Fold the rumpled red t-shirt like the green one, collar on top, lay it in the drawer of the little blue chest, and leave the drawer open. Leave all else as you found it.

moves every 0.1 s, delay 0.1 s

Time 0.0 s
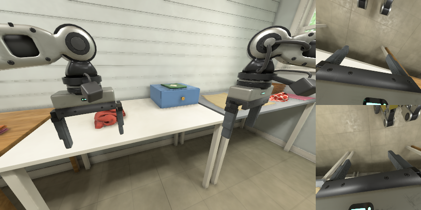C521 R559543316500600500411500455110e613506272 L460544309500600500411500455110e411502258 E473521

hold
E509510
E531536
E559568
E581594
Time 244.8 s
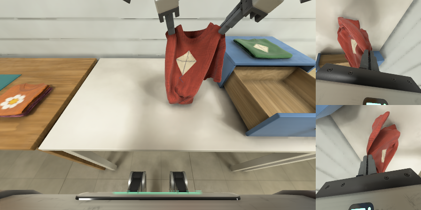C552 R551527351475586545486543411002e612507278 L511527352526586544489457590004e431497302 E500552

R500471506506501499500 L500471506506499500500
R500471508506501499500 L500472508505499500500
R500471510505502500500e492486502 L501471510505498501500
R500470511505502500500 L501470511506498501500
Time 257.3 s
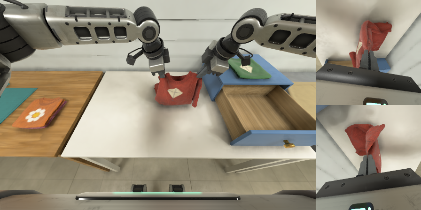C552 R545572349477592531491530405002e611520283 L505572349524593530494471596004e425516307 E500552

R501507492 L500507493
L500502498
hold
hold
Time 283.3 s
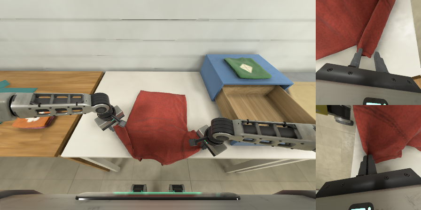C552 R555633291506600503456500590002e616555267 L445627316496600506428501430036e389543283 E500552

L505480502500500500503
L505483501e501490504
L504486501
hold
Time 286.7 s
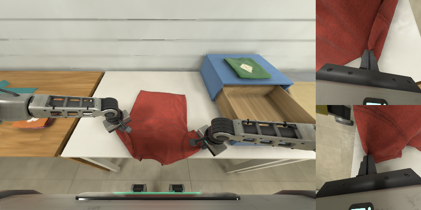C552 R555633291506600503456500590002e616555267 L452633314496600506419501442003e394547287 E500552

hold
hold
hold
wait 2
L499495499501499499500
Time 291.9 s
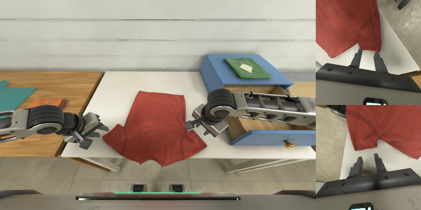C552 R548608304512599511442498582034e611548280 L439610302519595526418530452035e371533251 E500552

R487486523504494497500 L507489509500516504500
R487486524504493497500 L507489509500516504500e503495515
R486487524503493497500 L507490510501517504500
R486487524504493497500 L508490510500517504500
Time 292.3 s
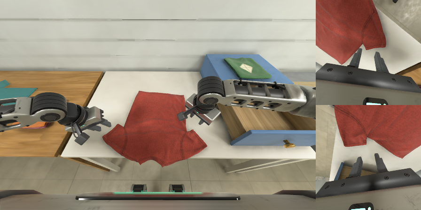C552 R543601314516597518435497576037e604546287 L442605305519596522407525473038e373533256 E500552

R485487525504493497500 L508491509500517504500
R485487525504493497500 L508490510501518504500
R485487526504493497500 L507491510500518504500
R485487526504493497500 L507491511500517504500
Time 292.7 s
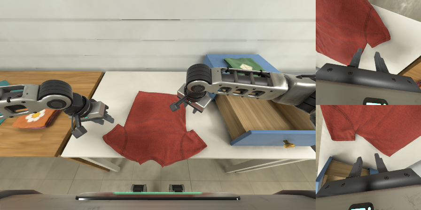C552 R536596324518595525427496568037e597544294 L445601310519597518402519499038e375532263 E500552

R485487526504493497503 L508491511501517504500
R485488525504493497500e482489512 L508491510501517504500
R485489525504493497500 L507492510500517504500
R485489524504494497500 L507492510500516503500
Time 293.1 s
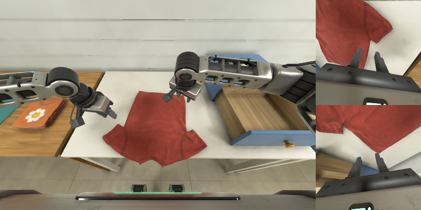C552 R530590336520593532420496560040e589540300 L449597314517598514404513525038e378531271 E500552

R486489523503494497500 L507492510500516503503
R486489523503494497500 L506493509501515504500
R487490523504494497500 L506493509501515504500e509493514
R487491521504494497500 L506493509500514503500
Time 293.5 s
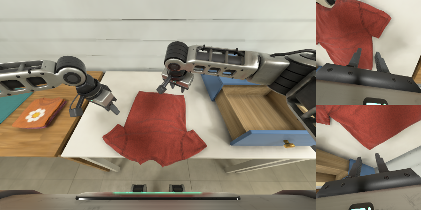C552 R523586346521590538415498552040e581537304 L452593318514598510412508548041e382530277 E500552

R488491520503494498500 L506494508500513503500
R489492519503495498500 L506494508500513503500
R489492518503495498500 L505494508500512503500
R490492516502495498500 L504495507501510502500
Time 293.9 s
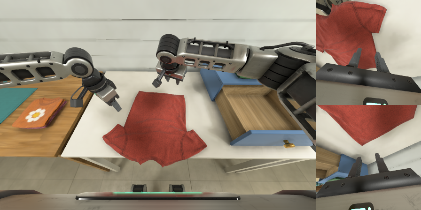C552 R518582355521587544410499544040e575534306 L454591322511599507424504565041e386527282 E500552

R491493514502496498503 L504495506501509502500
R493494512502497499500 L503496505500508502500
R494495510502497499500 L503496504500507501500
R496496506 L502498502500505501500
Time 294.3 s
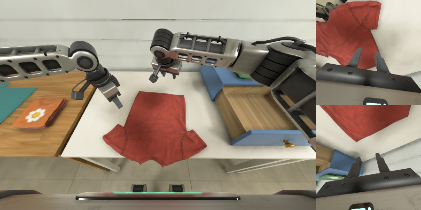C552 R514579362520586548408500539043e570533308 L456589325509599507434501575041e389526286 E500552

hold
R500500500 L500500500
hold
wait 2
R500500500 B500500504
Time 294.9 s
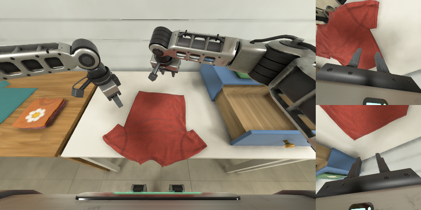C552 R513578363520585549407500537043e569532308 L456588325508599506437500578041e390526286 E500552

B500500517
B500500535
R498500500 L498500500 B500500550
Re500497500 B500500557
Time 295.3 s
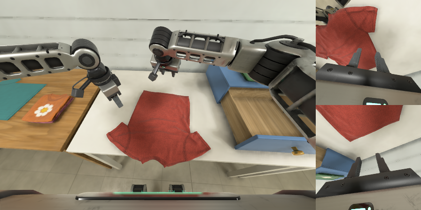C552 R513578363520585549407500537043e570532306 L456588325508599506437500578041e391526288 E500552

R499500500500499500500 B500500554
B500500544
R501500500500500500500 B500500528
hold
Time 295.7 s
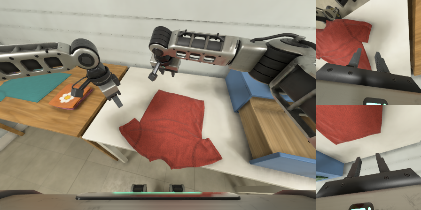C552 R513578363520585549407500537043e570531307 L456588325508599506437500578041e390526287 E500552

R502500500 L501500500
hold
hold
hold
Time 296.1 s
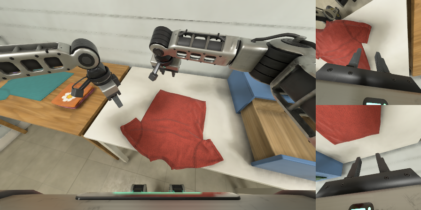C552 R513578363520585549407500537043e569531308 L456588325508599506437500578041e389526286 E500552

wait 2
R500501500 L500501500
R500506500e500506500 L500506500e500506500
R500513500e500513500 L500513500e500513500
R500520500e500519500 L500520500e500519500
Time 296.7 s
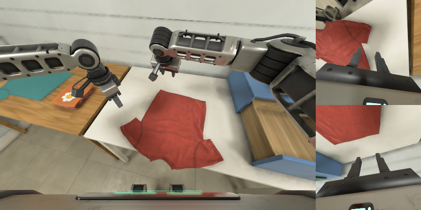C552 R513578363520585549407500537043e569531308 L456588325508599506437500578041e389526286 E500552

R500525500e500523500 L500525500e500522500
R500526500e500525500 L500526500e500524500
R500524500e500523500 L500524500e500524500
R500522500e500522500 L500522500e500522500
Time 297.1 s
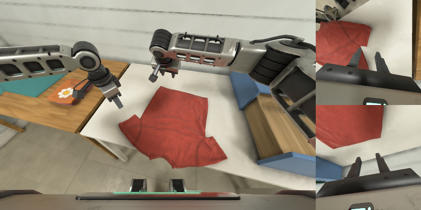C552 R513579363520585549407500537043e569532308 L456589325508599506437500578041e389527286 E500552

R500521500e500521500 L500521500e500521500
R500520500e500521500 L500520500e500521500
R500520500e500521500 L500520500e500521500
R500519500e500520500 L500520500e500520500
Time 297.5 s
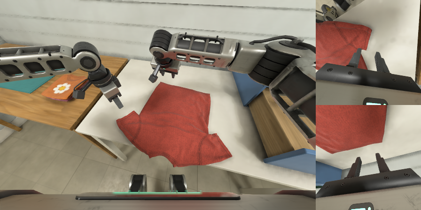C552 R513580363520585549407500537043e569532308 L456590325508599506437500578041e389527286 E500552

R500516500e500517500 L500516500e500518500
R500509500e500512500 L500508500e500512499
R500502500
hold
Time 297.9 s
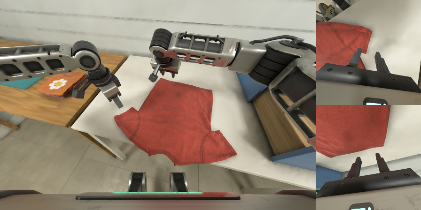C552 R513579363520585549407500537043e569532308 L456588325508599506437501578041e389527286 E500552

hold
hold
R500502501
R497505505 L500503500
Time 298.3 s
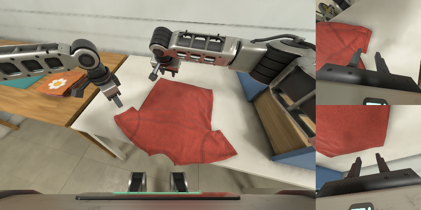C552 R513578363520585549407500537043e569532308 L456588325508599506437500578041e389526286 E500552

R494508510 L501504500
R492511514 L502506500500501500500
R490514518500501500500 L502506500
R489516520 L502507500500501501500
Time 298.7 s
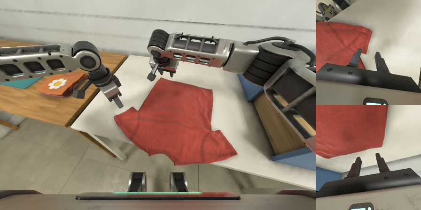C552 R511581367520585549407500537043e565533308 L457590325508599506438500578041e390527287 E500552

R488517521 L502508500
R488517522501501500500 L502509500499501500500
R487517522 L502508500499501500500
R488516521 L502507500
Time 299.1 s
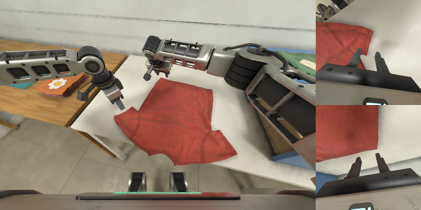C552 R506588376521585548408501539043e554537309 L457593325508600506439500579041e391529288 E500552

R489514519 L502506500
R491512516 L502506500500501500500
R493509512 L502505501
R496505507500501501500
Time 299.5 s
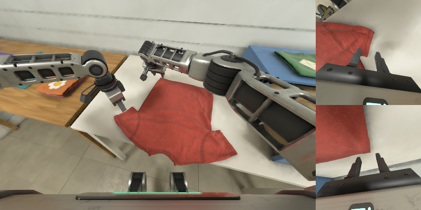C552 R502595384521585549408501539043e540540307 L458596325507600505440501580041e392530289 E500552

L500500500
hold
hold
R501504500501500499500 L499504500
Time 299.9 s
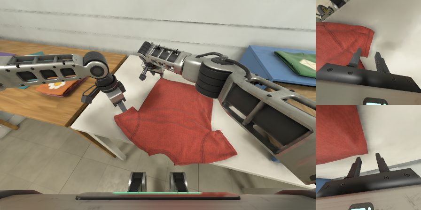C552 R501596386521585548408500540043e536540306 L459596326507600505440500580041e392530289 E500552

R500508500 L499509500
R500512500502500500500 L499514500
R500513500502501499497 L499516500
R501514500502501499500 L498516500
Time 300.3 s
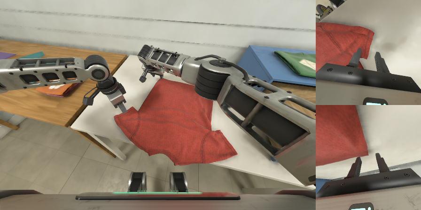C552 R501599386521584550408500540043e536542305 L458600326508600505440500580041e392532289 E500552

R500514499502500499500 L498515500
R501513500502500499500 L499513501
R501510500 L500511501
hold
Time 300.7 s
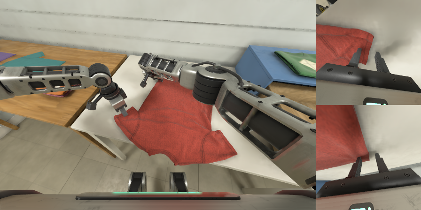C552 R501605386523582552409500541040e534545304 L458606326507600505440500580041e392535289 E500552

R500501500
hold
L499501500
hold
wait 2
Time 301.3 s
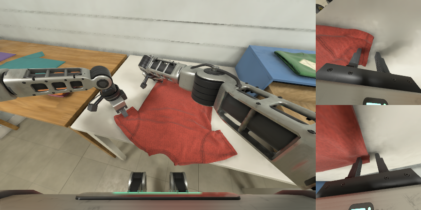C552 R501606386523582552409500541040e534546304 L458608326508600505440500580041e392535289 E500552

R501500499500501500494 L501500499500500501493
R502501499500501500487 L502500498500500501486
R503501499 L502501497
R504501499500500500493 L502501497500500500493
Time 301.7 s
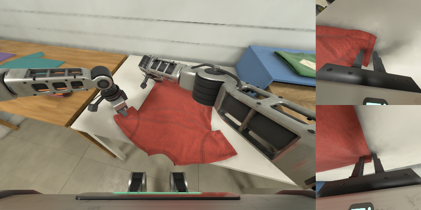C552 R502607386524582552409500541027e535546304 L458608325507600505440500580027e393535289 E500552

R504501499 L502501497
R504501499500500500494 L502501498500500500494
R503501499 L502501497
R504501499500500500495 L503501497500500500495
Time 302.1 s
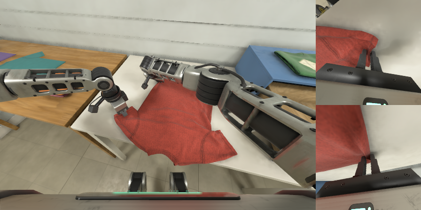C552 R503607385524582552409500541014e538546305 L459608324507600505440500580014e393535289 E500552

R503501498 L503501497
R503501499500500500495 L502501498500500500495
R503501499e506497502 L502501497
R504501499 L502501497e500497501
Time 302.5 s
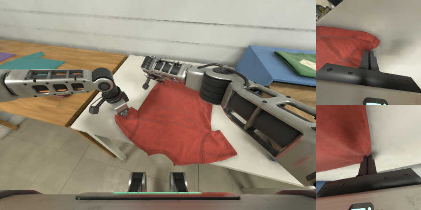C552 R504607385524582552409500541002e540546305 L460608323507600505440500580004e393536289 E500552

hold
hold
hold
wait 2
R500498500500499501500 L501493500500498500500
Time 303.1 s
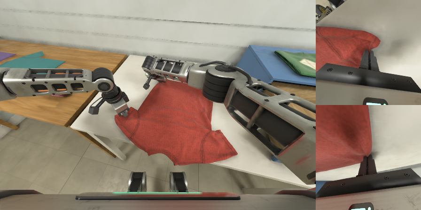C552 R505606384524582552409500541002e542545306 L460607322507600505440500580004e393534290 E500552

R500495500500498502500 L501485500500495501500
R501493500500498502500 L502480500501494502500
R501492500500498502500 L504479499501493502500
R502491500500498502500 L506479498501492502500
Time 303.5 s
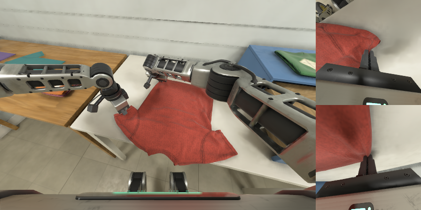C552 R505604384521582553408498539002e545544307 L461602322505600506435499576004e393532290 E500552

R502491500500498502500 L508478497501492502500
R504491499500498503500 L510477496501491502500
R505491499501497503500 L513478495500491502500
R506491499501497503500 L517479494500490502500
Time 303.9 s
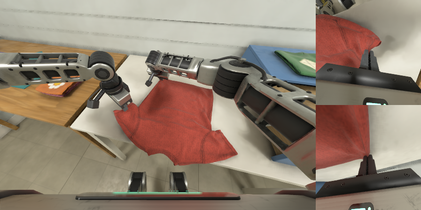C552 R506600384516583553407495536002e551543308 L464592321501600508426496568004e396528292 E500552

R506491498500497503500 L519480493501489503500e519487514
R508492497500497503500 L522481492501489503500e522485515
R509492497500497503500 L525484491501489503500
R510493497500497503500 L528487490501489502500
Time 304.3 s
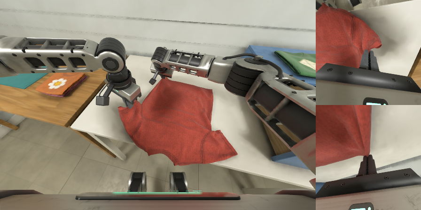C552 R509597383510583555406491532002e559541308 L472584318496600509417492555004e404523298 E500552

R511494496500496504500 L531489489501489502500
R512496496500496504500 L532492489501488503500
R513498496500497503500 L534495488501488503500
R513499496500497503500 L534498488501488502500
